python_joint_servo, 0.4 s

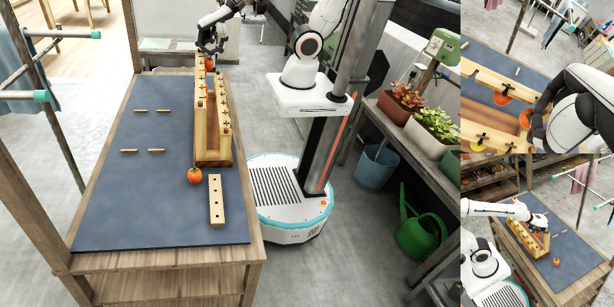R joints 10 -26 142 -2 32 -10, 456 -29 1061, 0 8 -100, 98 -19 -2, 0, tips 24 56 155, 27 75 157, 9 64 90, -14 61 80, -31 60 73. Torso joints 541. Base. Camera 564 1107 1484, -15 -75 -64, -99 14 6
arm.servo_j([0.171, -0.457, 2.481, -0.035, 0.564, -0.174])
arm.gripper.move(0.000)
arm.move_thumb(0.024, 0.056, 0.155)
arm.move_index(0.027, 0.075, 0.157)
arm.move_middle(0.009, 0.064, 0.090)
arm.move_ring(-0.014, 0.061, 0.080)
arm.move_little(-0.031, 0.060, 0.073)
torso.move(0.541)
base.move(0.000, 0.000, 0.000)

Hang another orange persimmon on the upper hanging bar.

arm.servo_j([0.225, -0.390, 2.444, 0.169, 0.562, -0.385])
arm.move_thumb(0.025, 0.061, 0.152)
arm.move_index(0.028, 0.069, 0.154)
arm.move_ring(-0.014, 0.061, 0.079)
arm.move_little(-0.031, 0.059, 0.073)
